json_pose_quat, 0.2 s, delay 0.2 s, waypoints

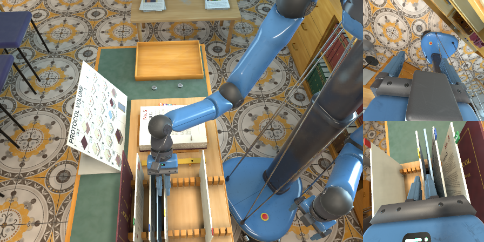R 641 -15 231, 26 56 -78, 90 -43 0, 15. L 270 282 167, 0 0 -100, 0 -100 0, 94. Base. Camera 743 282 1105, -27 -49 -83, -88 48 1
{"right": {"position": [0.641, -0.015, 0.231], "rotation": [0.176, -0.798, -0.506, -0.277], "gripper": 0.015}, "left": {"position": [0.270, 0.282, 0.167], "rotation": [0.000, 1.000, 0.000, 0.000], "gripper": 0.094}, "base": [0.000, 0.000, 0.000]}

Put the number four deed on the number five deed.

{"right": {"position": [0.640, -0.015, 0.222], "rotation": [0.172, -0.799, -0.507, -0.275]}}
